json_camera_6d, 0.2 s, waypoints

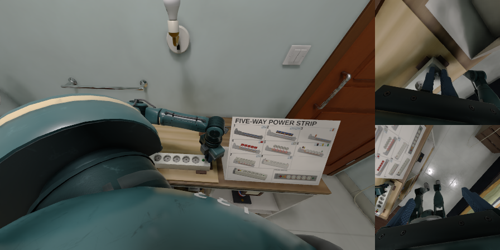R 381 113 118, 0 71 70, 68 52 -52, 110. L 99 155 589, 0 71 70, 49 61 -62, 15. Base. Head 47 45. Camera 600, 0 -71 -70
{"right": {"position": [0.381, 0.113, 0.118], "rotation": [0.734, -0.477, 0.484, 0.679, 0.515, -0.523], "gripper": 0.110}, "left": {"position": [0.099, 0.155, 0.589], "rotation": [0.874, -0.340, 0.347, 0.486, 0.615, -0.622], "gripper": 0.015}, "base": [0.000, 0.000, 0.000], "head": [0.824, 0.778]}

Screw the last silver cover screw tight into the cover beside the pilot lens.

{"right": {"position": [0.381, 0.113, 0.118], "rotation": [0.734, -0.477, 0.484, 0.679, 0.515, -0.523], "gripper": 0.110}, "left": {"position": [0.099, 0.155, 0.589], "rotation": [0.824, -0.397, 0.405, 0.567, 0.579, -0.586], "gripper": 0.000}, "base": [0.000, 0.000, 0.000], "head": [0.824, 0.778]}
